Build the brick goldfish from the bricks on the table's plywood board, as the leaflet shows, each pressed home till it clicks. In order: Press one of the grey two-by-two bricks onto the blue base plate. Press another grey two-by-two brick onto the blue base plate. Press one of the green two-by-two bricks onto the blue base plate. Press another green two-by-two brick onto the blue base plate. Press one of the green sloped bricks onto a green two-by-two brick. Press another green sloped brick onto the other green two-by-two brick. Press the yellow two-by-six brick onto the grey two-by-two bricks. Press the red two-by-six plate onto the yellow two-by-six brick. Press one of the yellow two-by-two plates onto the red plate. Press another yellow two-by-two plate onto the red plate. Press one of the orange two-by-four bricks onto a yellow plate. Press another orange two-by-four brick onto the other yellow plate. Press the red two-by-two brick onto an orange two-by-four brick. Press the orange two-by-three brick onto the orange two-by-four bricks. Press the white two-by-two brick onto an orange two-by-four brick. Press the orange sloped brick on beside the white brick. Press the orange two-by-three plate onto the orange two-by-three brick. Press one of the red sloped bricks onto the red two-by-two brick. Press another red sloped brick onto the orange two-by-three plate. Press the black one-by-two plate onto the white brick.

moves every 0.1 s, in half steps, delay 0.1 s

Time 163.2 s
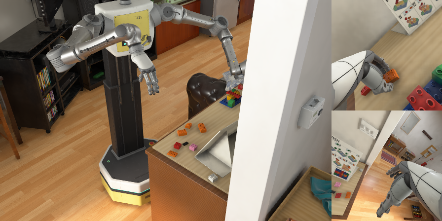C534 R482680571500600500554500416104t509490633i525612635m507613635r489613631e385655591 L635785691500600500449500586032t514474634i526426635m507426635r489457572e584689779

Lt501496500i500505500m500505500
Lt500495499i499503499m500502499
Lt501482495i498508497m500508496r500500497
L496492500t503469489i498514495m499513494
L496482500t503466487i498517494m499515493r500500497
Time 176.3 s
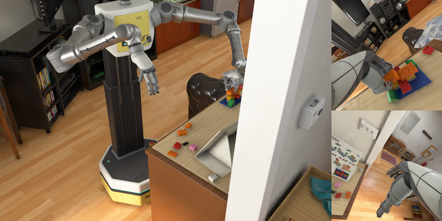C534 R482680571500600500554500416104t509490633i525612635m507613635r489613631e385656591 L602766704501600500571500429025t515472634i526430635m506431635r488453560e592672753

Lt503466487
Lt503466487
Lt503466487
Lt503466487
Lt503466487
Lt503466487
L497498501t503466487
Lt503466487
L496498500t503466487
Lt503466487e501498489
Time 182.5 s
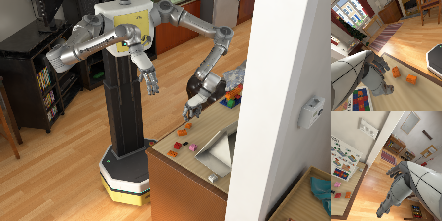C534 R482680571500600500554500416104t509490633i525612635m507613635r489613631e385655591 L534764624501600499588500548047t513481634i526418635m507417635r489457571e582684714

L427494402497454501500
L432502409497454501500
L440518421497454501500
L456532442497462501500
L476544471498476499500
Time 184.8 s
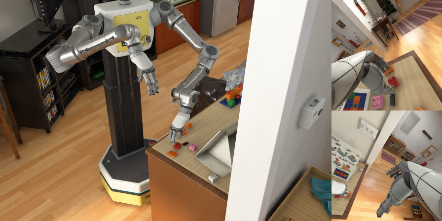C534 R482680571500600500554500416104t509490633i525612635m507613635r489613631e385655591 L513776595500600500549500587047t513481634i526418635m507417635r489457571e561703695

L505526504
L502532505t500498500i500502500m500501500
L500528504t501495500i500505500m500505500
L501520503500498500500i500505500
L501514503t501496500i500505500m500504500
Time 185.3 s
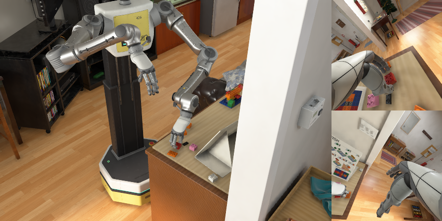C534 R482680571500600500554500416104t509490633i525612635m507613635r489613631e385655591 L515783595500600500548500587043t514479634i526420635m507419635r489457571e559706695

L498508504500500500500t501496500i500505500m500504500
Li500505500m500504500
Lt501496500i500505500m500504500
L501498503t501496500i500505500m500504500
Lt500501500i500501500m500504500
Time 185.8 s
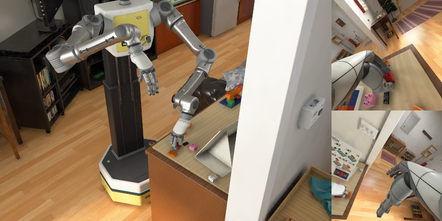C534 R482680571500600500554500416104t509490633i525612635m507613635r489613631e385655591 L515786595500600500548500588030t515473634i526428636m507426635r489457571e558708695

Lt500495499i499504499m500502499
L500490504t502480495i499510497m500507497r500500498
L500480504t503468489i498515495m500512495r500500497
L505466509t504465487i498518494m499515494r500500497
L512454517500498500500t504466487i497519494m499516494r500500497
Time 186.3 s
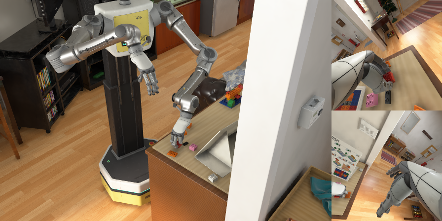C534 R482680571500600500554500416104t509490633i525612635m507613635r489613631e385655591 L515783596500600500548500588026t515471634i526430635m507428635r489457569e558707696

L528446535500490500500t503466487r500500497
L543446555500482500500t503466487r500500497e551484552
L558452574502476501500t503466487r500499497
L570456588502474501500t503466487r500499497
L576462597501472503500t503466487r500499497
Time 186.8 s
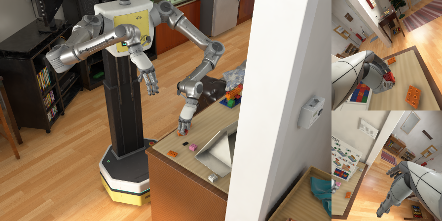C534 R482680571500600500554500416104t509490633i525612635m507613635r489613631e385655591 L526769609500600500535500594025t515471634i526430636m507429635r489456564e570703708

L580466599502470501500t503466487
L581472600502470501500t503466487r500499498
L582474600502470501500t503466487
L581476602502468501500t503466487r500498499e528470606
L579476601502468501500t503466487
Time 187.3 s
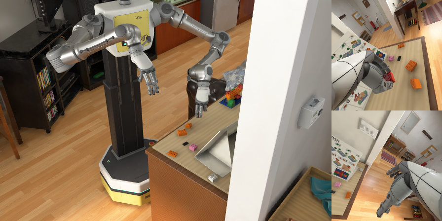C534 R482680571500600500554500416104t509490633i525612635m507613635r489613631e385655591 L547761635499600500507500600025t515471634i526430636m507429635r489454560e582700739

L581478602503468499500t503466487
L581480600503468499500t503466487
L581482600500468500500t503466487
L581484600500468500500t503466487
L581486602502470501500t503466487e498436590
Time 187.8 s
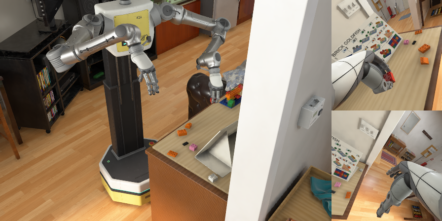C534 R482680571500600500554500416104t509490633i525612635m507613635r489613631e385655591 L570755662499600499477500597025t515471634i526430636m507429635r489453560e586689769

L582486602503470499500t503466487e495426582
L581486602503468499500t503466487
L581488602500468500500t503466487
L581492602500470500500t503466487
L581494602501470498500t503466487
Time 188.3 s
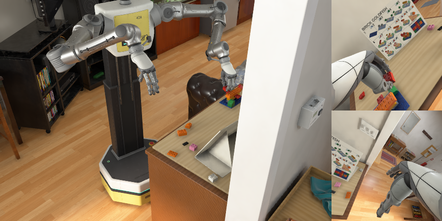C534 R482680571500600500554500416104t509490633i525612635m507613635r489613631e385655591 L592752689498600499450500587025t515471634i526430636m507429635r489453560e583670793

L581498602503470499500t503466487
L578504598502472501500t503466487
L571518588500476500500t503466487
L561532577501480498500t503466487
L538544551501488498500t503466487e495528511
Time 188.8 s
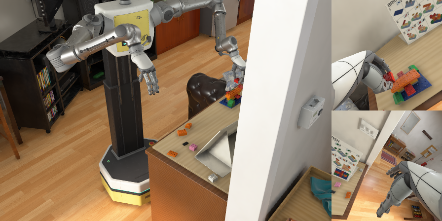C534 R482680571500600500554500416104t509490633i525612635m507613635r489613631e385656591 L614754714498600499430499572025t515471634i526430636m507429635r489453560e578654804

L515548525t503466487e501544503
L501538507t503466487e500544500
L497522501t503466487
L497508501t503466487
L495504502t503466487
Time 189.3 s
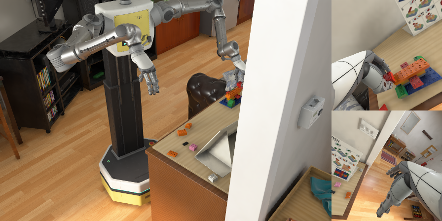C534 R482680571500600500554500416104t509490633i525612635m507613635r489613631e385655591 L618764719498600500428499569025t515471634i526430636m507429635r489453560e577662806

Lt503466487
L497498501t503466487
Lt503466487
Lt503466487
Lt503466487
Lt503466487
Lt503466487
Lt503466487
L496496500t502466487
L494496499t502466487
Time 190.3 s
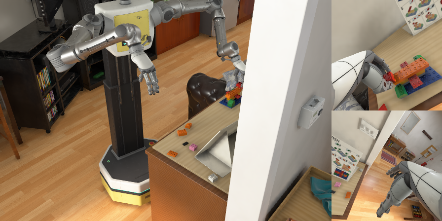C534 R482680571500600500554500416104t509490633i525612635m507613635r489613631e385655591 L618765719499600500428499569025t515471634i526430636m507429635r489453560e577663806

Lt502466487
Lt502466487
Lt502466487
Lt502466487
L498500499498498499500t502466487
L498504499498496499500t502466487
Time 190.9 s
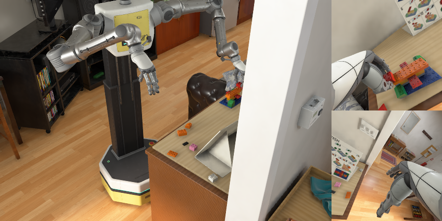C534 R482680571500600500554500416104t509490633i525612635m507613635r489613631e385655591 L617765719499600500428499569025t515471634i526430636m507429635r489453560e577663806

L498506499498496499500t502466487
L498504499t502466487
L498504499t502466487
L497504501t502466487
L497504501t502466487
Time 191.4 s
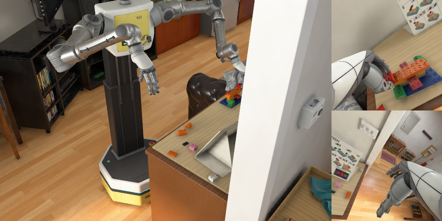C534 R482680571500600500554500416104t509490633i525612635m507613635r489613631e385655591 L618767719499600498426500567025t515471634i526430636m507429635r489453560e576666806

L497506501t502466487
L496508503t502466487
L496510503t502466487
L497512501t502467487
L496514503t502466487
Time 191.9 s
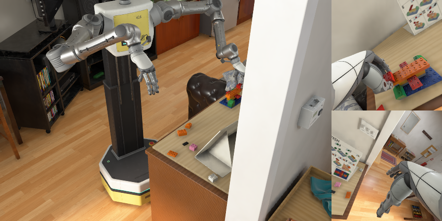C534 R482680571500600500554500416104t509490633i525612635m507613635r489613631e385655591 L618767718499600498426501567025t515471634i526430636m507429635r489453560e576667806

L496516503t502466487
Lt502466487
Lt504466487
Lt504466487
Lt504466487
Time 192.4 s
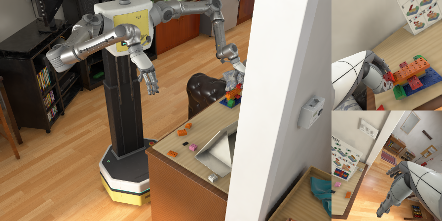C534 R482680571500600500554500416104t509490633i525612635m507613635r489613631e385656591 L618767718500600498426501567025t515471634i526430636m507429635r489453560e576668806

L496510503t504466487
L497500501t504466487
L497496501t504466487
L499492502498498499500t504466487
L496494503t504466487m499516493
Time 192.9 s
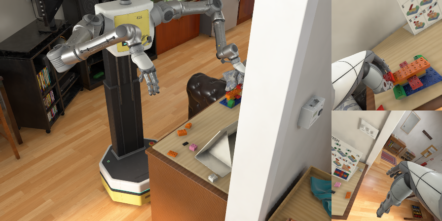C534 R482680571500600500554500416104t509490633i525612635m507613635r489613631e385656591 L618768718499600498426500567025t515471634i526430636m507429635r489453560e576667806

L496498503500498500500t504466487
Lt504466487
L498498499t504466487
L498498499t504466487
L497500501t504466487
